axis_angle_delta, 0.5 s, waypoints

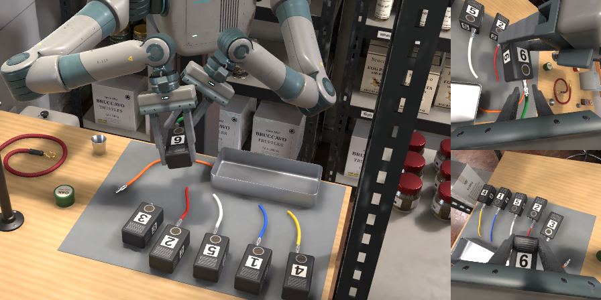R 603 -297 173, 43 3 -90, -41 -89 -22, 60. L 482 -259 164, 5 -61 -79, -35 -75 56, 34. Camera 1756 -732 1174, -71 34 -62, 40 91 4

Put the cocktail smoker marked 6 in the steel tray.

right position: 0.0 0.0 0.1; rotation: 0.62 0.78 0.07 0.2; gripper: 5.0
left position: -0.1 1.0 1.3
